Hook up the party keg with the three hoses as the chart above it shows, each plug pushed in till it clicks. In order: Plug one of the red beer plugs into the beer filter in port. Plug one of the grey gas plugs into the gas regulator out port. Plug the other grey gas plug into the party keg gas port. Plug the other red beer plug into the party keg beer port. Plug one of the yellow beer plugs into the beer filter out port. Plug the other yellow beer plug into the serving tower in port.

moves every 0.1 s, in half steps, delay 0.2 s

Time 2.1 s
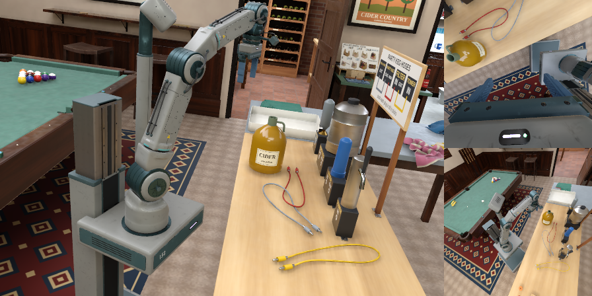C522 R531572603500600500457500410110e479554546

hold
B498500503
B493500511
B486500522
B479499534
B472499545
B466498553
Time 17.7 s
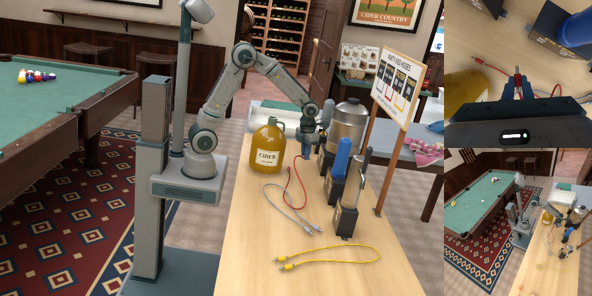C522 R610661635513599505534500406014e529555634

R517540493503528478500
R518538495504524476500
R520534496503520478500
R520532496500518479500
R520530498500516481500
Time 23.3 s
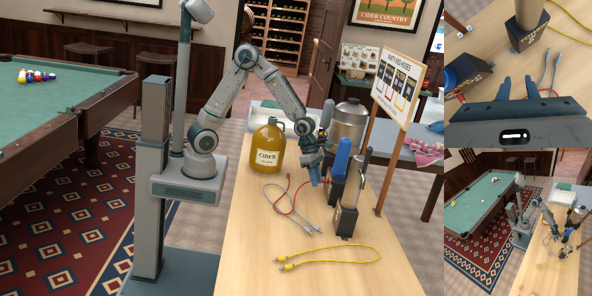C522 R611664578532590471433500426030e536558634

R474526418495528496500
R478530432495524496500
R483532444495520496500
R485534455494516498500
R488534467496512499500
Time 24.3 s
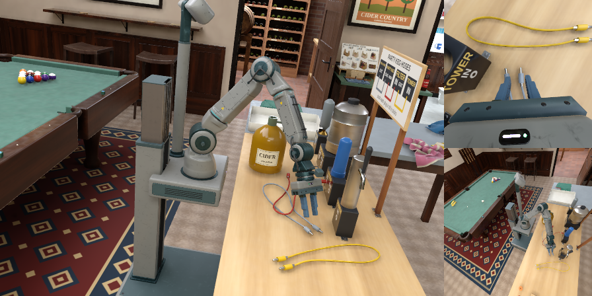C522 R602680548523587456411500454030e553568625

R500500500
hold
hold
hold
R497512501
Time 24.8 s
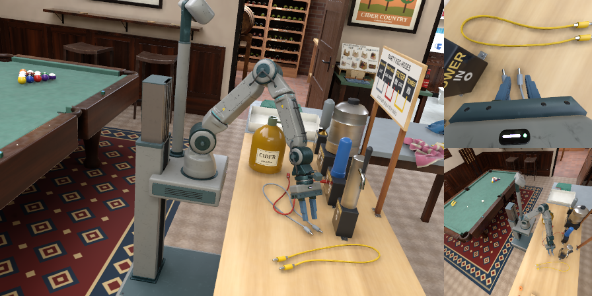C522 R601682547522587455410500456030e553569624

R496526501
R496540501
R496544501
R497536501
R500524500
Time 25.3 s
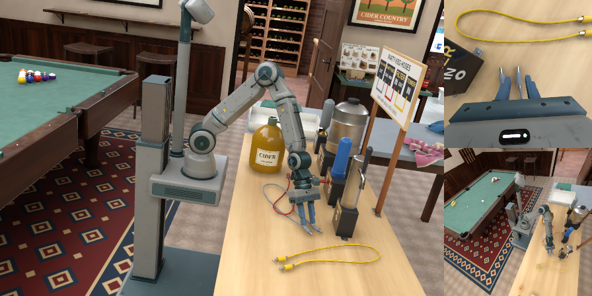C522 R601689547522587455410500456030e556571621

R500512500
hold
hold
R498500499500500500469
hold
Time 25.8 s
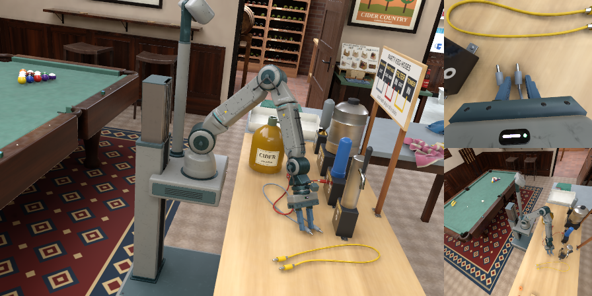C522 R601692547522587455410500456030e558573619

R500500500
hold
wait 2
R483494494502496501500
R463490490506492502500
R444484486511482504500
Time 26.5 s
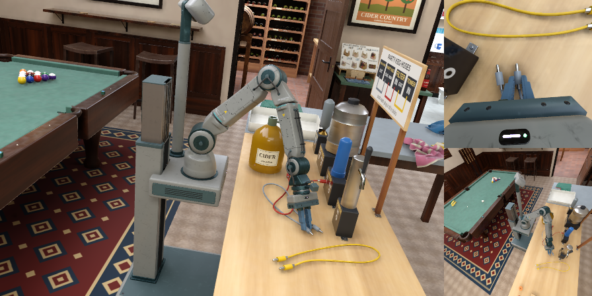C522 R600692547522587455411500455014e556572618

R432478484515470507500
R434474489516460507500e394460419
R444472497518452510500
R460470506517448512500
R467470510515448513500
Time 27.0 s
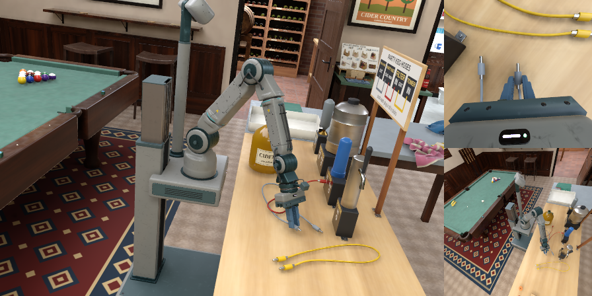C522 R585687544527592471424502435014e533562600

R475470517513448513500
R482468524512448514500
R489464528510448516500
R491462535510448516500
R497458541508448515500
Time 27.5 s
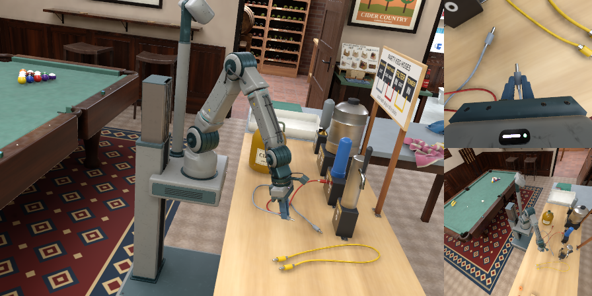C522 R578680548524597493459504409014e523559597

R502454547506448515500
R511448558504446514500
R514442566502446513500
R519438576501446511500
R525434584501448509500
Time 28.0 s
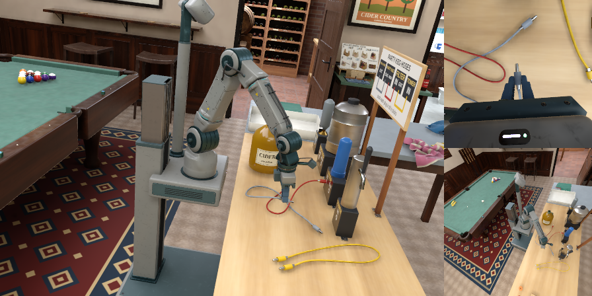C522 R578666561509599508511507401014e519556604

R530430590502452507500
R533430593503456505500
R534430595503460503500
R536432596504464501500
R537434598504468499500
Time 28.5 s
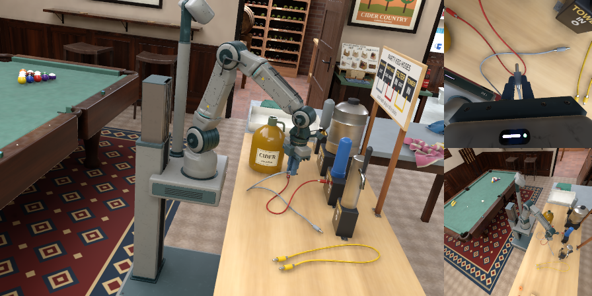C522 R585648584498599510552510415014e515552615

R537436598506470500500
R537436598507474498500
R539438601508478496500
R536440602509480497500
R536440602510482495500
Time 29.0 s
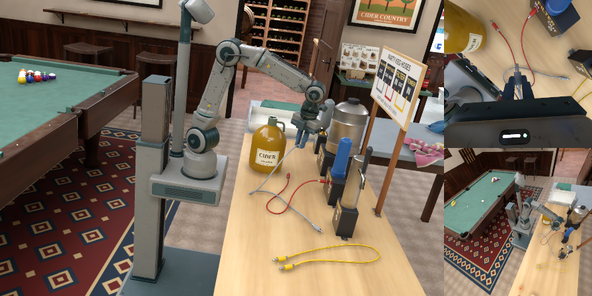C522 R595630610496599514574512434014e515551621

R538442603512484495500
R537442607512486495500
R537444607512488495500
R534444608515488494500
R534446610515490494500
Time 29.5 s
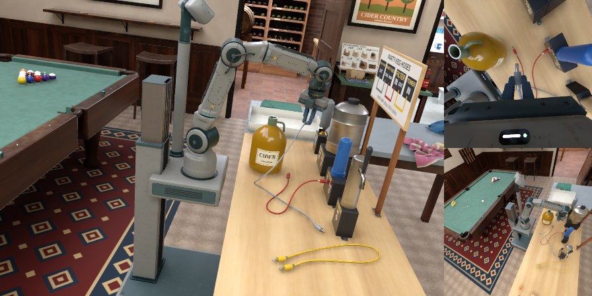C522 R605614638497597522584515447014e520553623

R536448610515494494500
R533450612517496493500
R531450611519496494500
R530450613519498494500
R532454616519500494500
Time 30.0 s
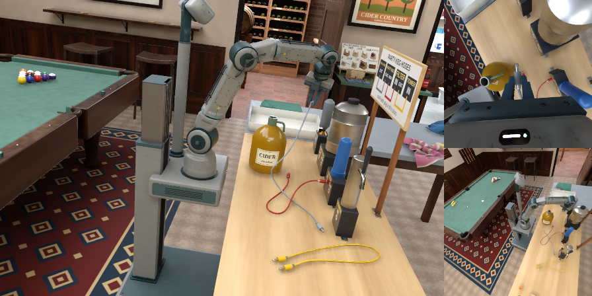C522 R614600668500594535588516455014e531556625

R531458617520502492500
R529460619520504492500
R528464621521508492500
R527468623521510492500
R525472622522512490500
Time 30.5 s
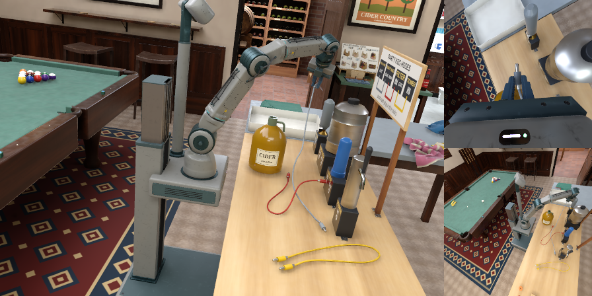C522 R622590696506587548589518457014e541561631

R525478624522516490500
R523488623522520490500
R521500623520524490500
R518516619518528489500
R513530616518534489500
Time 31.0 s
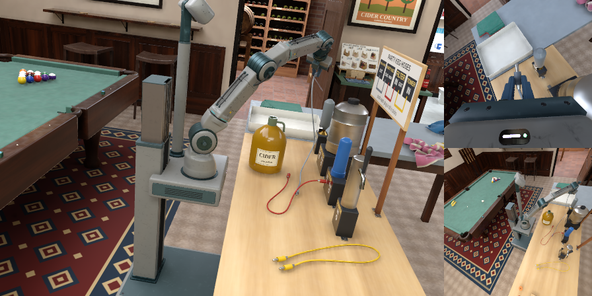C522 R629583732521575563583521448014e549568647

R511554602516540490500
R506576586511544493500
R502596564506546496500
R498610544502546501500
R497618522499544504500
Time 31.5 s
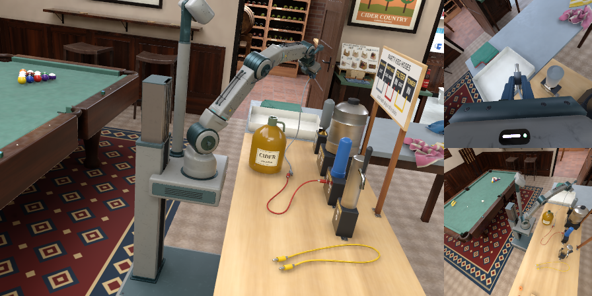C522 R632597759547564561563524426014e543569662

R498622508496542507500
R497624495496540511500
R499626485496538513500
R499624479498534514500e496530545
R497620476497530516500e504532539
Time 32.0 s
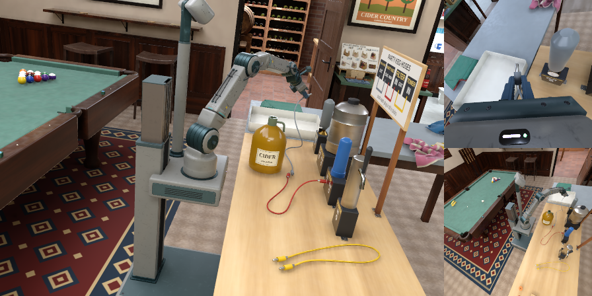C522 R631629764562569538529525408014e536574680

R500610473499526516500
R502600473499524515500
R504588474500518513500
R505574478501514511500
R509562480501512509500
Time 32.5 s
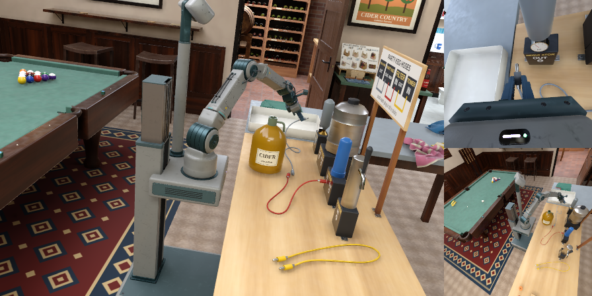C522 R631658758559578521501526403014e538582688

R508558482499510508500
R509550484500506506500
R509542486500504506500
R508534488501504504500
R510532489501502503500
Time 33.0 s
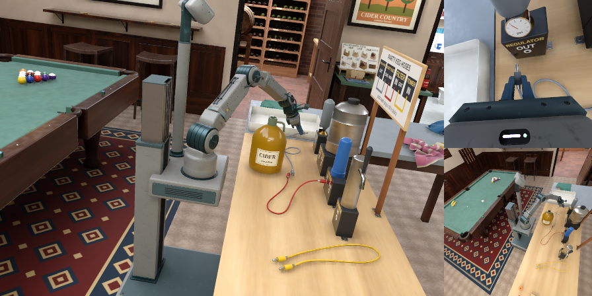C522 R633674753555582517491526404014e543588691

R509528490501502503500
R509524492
R506516496
hold
hold
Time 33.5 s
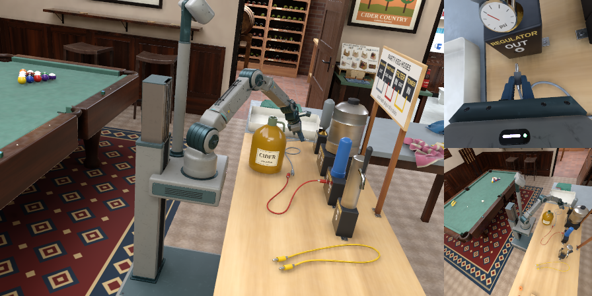C522 R636682750553583516488526404014e546592691

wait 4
R500498500
hold
hold
hold
R501500498500498506500
R501500496501498511500
R501500496502496513500
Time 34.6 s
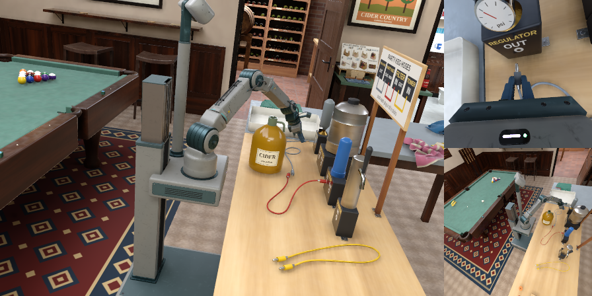C522 R636682750553583516488526404014e546592691

R499500497503496516500
R501498498503496516500
R501500496501496515500
R499500497502496513500
R499500497503496511500
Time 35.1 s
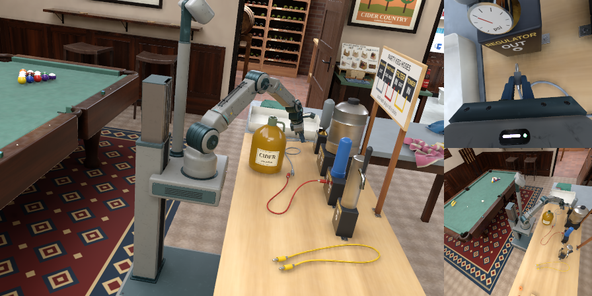C522 R636682750541589519488526404014e554593684

R501500498502498507500
hold
hold
hold
R500498500
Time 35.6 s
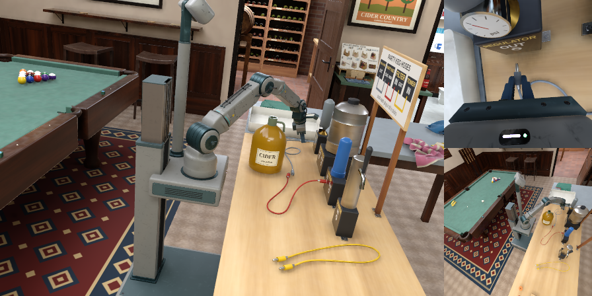C522 R636682749534592521488526404014e557594682

hold
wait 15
R510500495
R521500492
R528500490
R528500492
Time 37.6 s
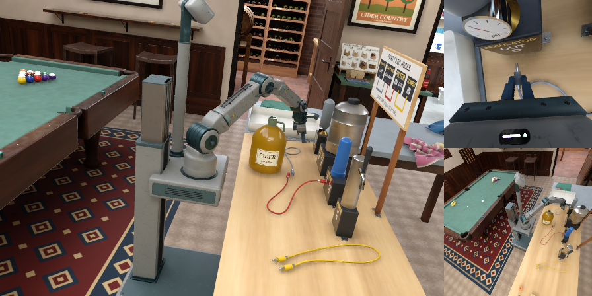C522 R638682749534592521489526404014e558595682

R525500495
R522500497
R522498497
R522498497500500500500
R527500496
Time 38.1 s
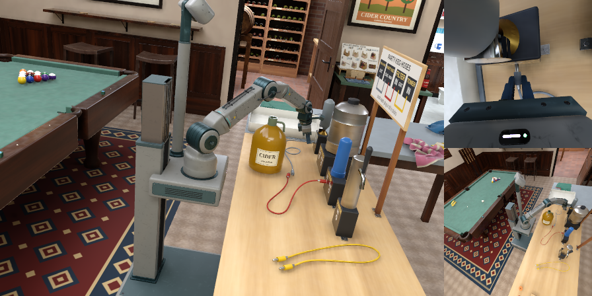C522 R644681747534592521488526404014e562599681

R530500497499500497500
R532498493499502496500
R538496493
R529496495502500494500
hold
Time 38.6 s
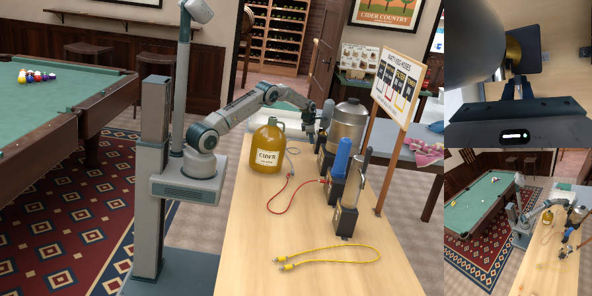C522 R648681747533592520488525404014e565603681

R520498496
R513500498502500494500
R505502497
R501502498
R499502497
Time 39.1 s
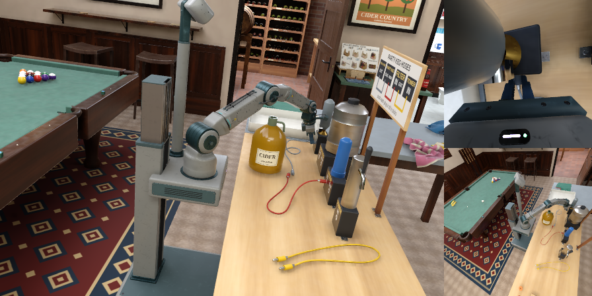C522 R648681747533592521488526404014e564602681

R501502498
R498502499
R501502498
R498502499499500502514
hold
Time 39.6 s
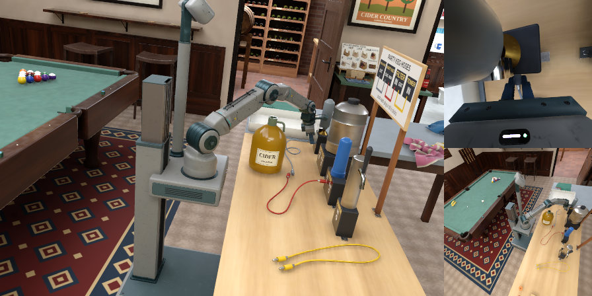C522 R648681747535591521488526404014e564601681

hold
hold
R498496499
R490486497
R480472491500502500500
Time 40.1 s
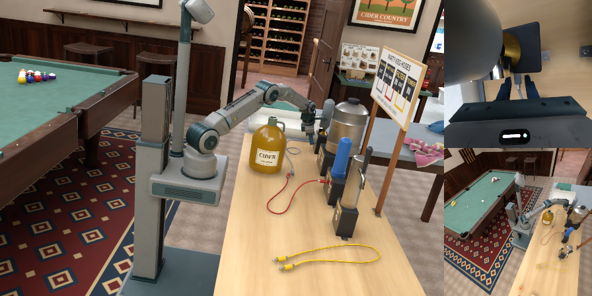C522 R647682747534592521488526404028e564601681

R466452481499514497503
R458436467497530497500
R452430448494548498500
R453436430492560499500
R457450419490566499500
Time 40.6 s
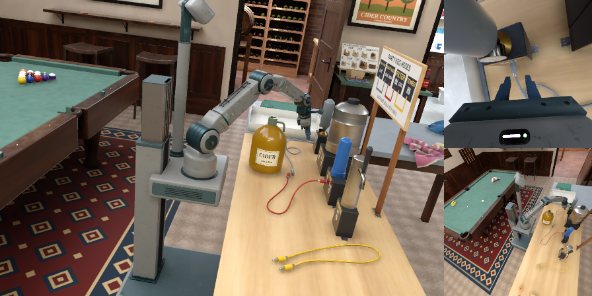C522 R639671742538592514475525407031e556590680

R459462413487568500500
R465474409487568502500
R467482407487568502500
R468492405486568504500e489494501
R468500405488568505500e498500499
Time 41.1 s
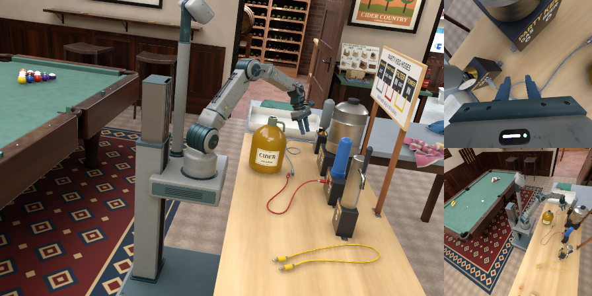C522 R628659717535591479422516440031e538578683

R468508403489568507500
R466514405489566509500
R467522407491564510500
R469528408491564510500
R470534417493558508500
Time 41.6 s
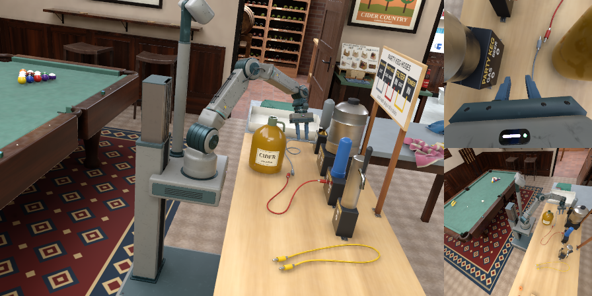C522 R619662693509590456400507495031e540578682

R473538428496552507500
R476538438498544508500
R478538446498538506500
R483538456499530504500
R485534463499524504500
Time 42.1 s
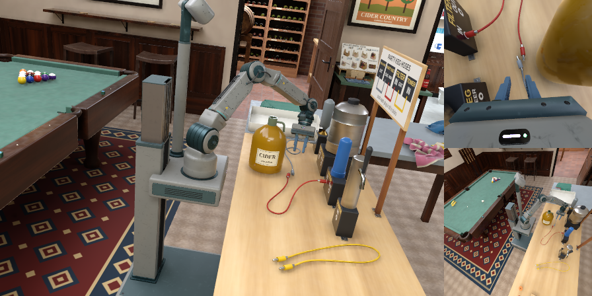C522 R612672674482587455408502539031e546581680

R488532471499520502500
R488528477499516502500
R491522482499512502500
R492520485500510500500
hold
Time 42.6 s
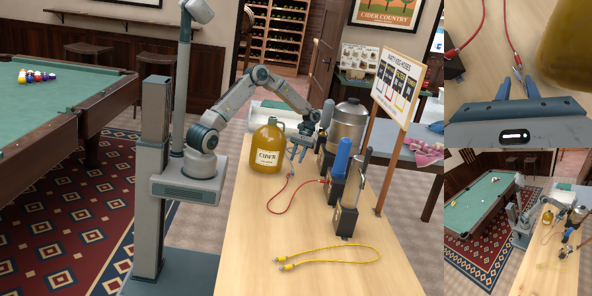C522 R609680667473587458416500555031e550584679

R499504497
hold
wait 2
R498512499500500500508
R498526499500502500512
R499540497
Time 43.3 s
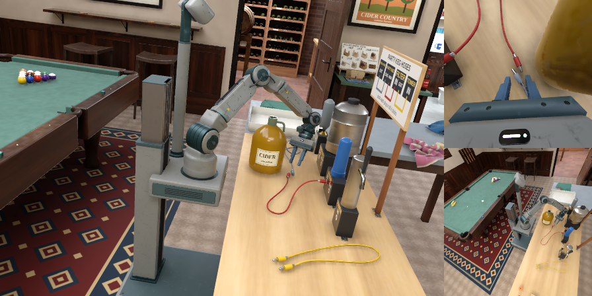C522 R608681666472587459418500557031e551585679

R501542498
R498536499
R498524499
R500512500
hold
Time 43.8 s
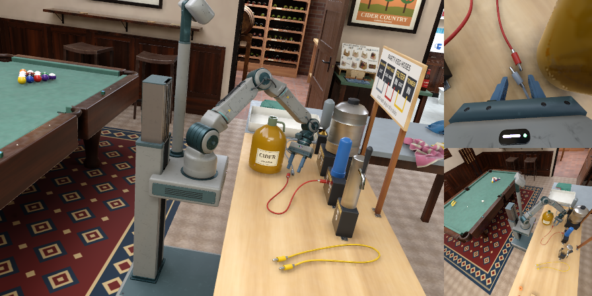C522 R608691666471587459418500557043e554589681

hold
R501500498500500500460
R501500498500500500460
R500500500500500500474
R498500499
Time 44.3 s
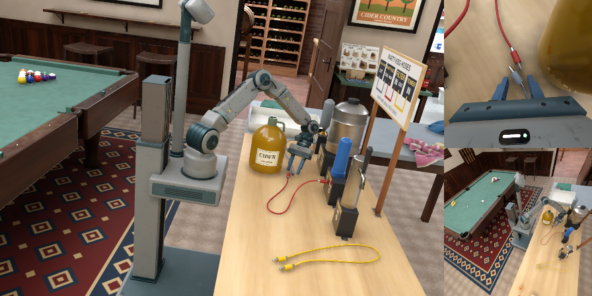C522 R608692666472587459418500557016e554590681

hold
hold
R506488502499492502500
R511474506499484502500
R516460509499474502500
